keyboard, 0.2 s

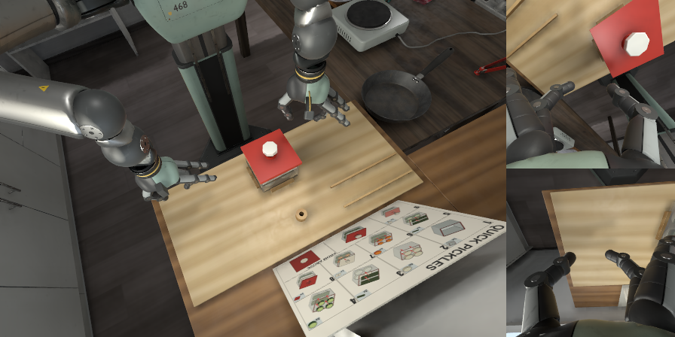R -266 598 237, 0 100 1, 89 0 46, 45, tips 0 -32 144, 23 100 132, 0 30 146, -23 103 129. L 76 543 408, 0 100 2, -99 0 14, 49, tips 0 35 145, 23 -103 129, 0 -32 146, -23 -102 129. Base. Camera 761, -9 90 44, 99 10 0

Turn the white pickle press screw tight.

esc
